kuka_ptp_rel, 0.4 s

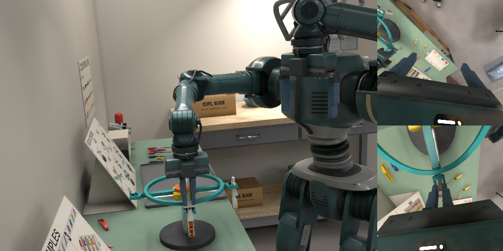R joints 96 7 -107 58 -76 81 171, 568 -38 1023, 0 -1 -100, -85 52 0, 11. L joints 131 46 -104 93 -61 105 -132, 433 238 1272, 0 0 -100, 0 100 0, 110. Torso joints 473. Base. Camera 1218 805 1476, -60 -76 -23, -77 63 -7

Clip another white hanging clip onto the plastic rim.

R: PTP_REL {A1 -0.59, A2 0.28, A3 -0.29, A4 0.46, A5 -0.38, A6 -0.74, A7 0.20}
R: GRIP(0.0)
L: PTP_REL {A1 0.03, A2 -0.04, A3 0.01, A4 0.03, A5 0.02, A6 0.00, A7 0.07}
